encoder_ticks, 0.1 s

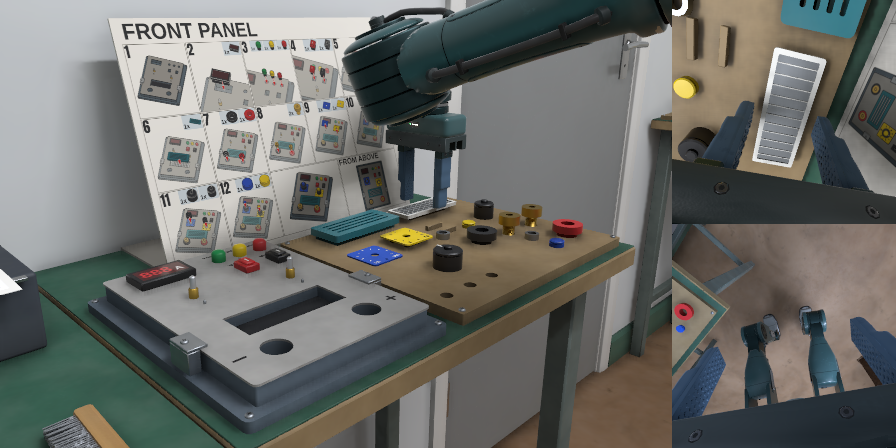R joints 113 26 -91 99 -68 95 -105, 412 -63 270, 0 0 -100, 0 -100 0, 110. L joints 61 45 -59 76 68 -94 -31, 535 325 28, 0 0 -100, 83 56 0, 52. Torso joints 367. Base. Camera -338 581 269, 94 -14 -30, -15 -99 -1
3336,2340,1011,3180,1276,3132,849,110,2737,2560,1374,2917,2823,983,1697,52,367,0,0,2048

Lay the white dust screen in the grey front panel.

3336,2340,1012,3180,1276,3132,849,110,2731,2558,1373,2914,2820,991,1696,52,367,0,0,2048
